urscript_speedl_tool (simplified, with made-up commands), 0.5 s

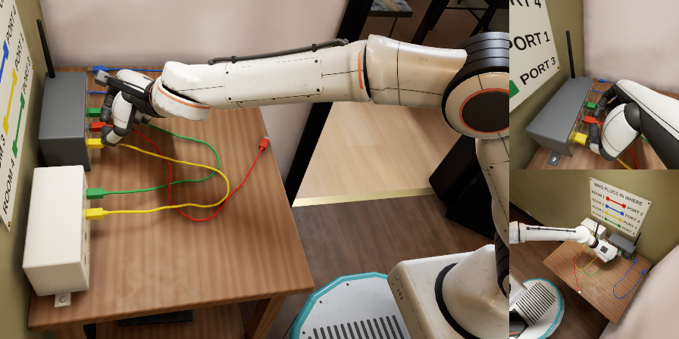R -199 668 624, -50 86 -10, -16 3 99, 4, tips 23 48 154, 27 83 156, 9 64 89, -15 61 79, -31 59 72. Base. Camera 717, 12 76 64, 99 -16 0

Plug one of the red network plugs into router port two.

speedl(in_tool([-0.025, 0.001, -0.012, 0.03, -0.02, -0.12]), a=5)
rq_move(240)
set_thumb([0.000, 0.000, 0.000])
set_index([0.000, 0.002, 0.000])
set_middle([0.000, 0.000, 0.000])
set_ring([0.000, 0.000, 0.000])
set_little([0.000, 0.000, 0.000])
set_base([0.000, 0.000, 0.000])
